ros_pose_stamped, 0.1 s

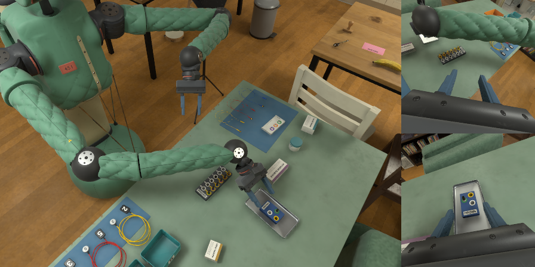R 1084 157 65, 79 -2 -62, -3 -100 0, 67. L 689 168 216, 53 -53 -67, -70 -71 0, 50. Camera 1232 -351 1064, -42 44 -79, 72 70 1
right_pose: {position: {x: 1.0841, y: 0.1567, z: 0.0651}, orientation: {x: 0.899, y: -0.016, z: 0.437, w: 0.006}}
right_gripper: {position: 0.0669}
left_pose: {position: {x: 0.6891, y: 0.1685, z: 0.2158}, orientation: {x: 0.844, y: -0.347, z: 0.378, w: 0.156}}
left_gripper: {position: 0.0499}

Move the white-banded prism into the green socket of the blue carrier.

right_pose: {position: {x: 1.0571, y: 0.1577, z: 0.1094}, orientation: {x: 0.899, y: -0.016, z: 0.437, w: 0.006}}
right_gripper: {position: 0.0759}
left_pose: {position: {x: 0.6887, y: 0.1684, z: 0.2161}, orientation: {x: 0.844, y: -0.347, z: 0.378, w: 0.156}}
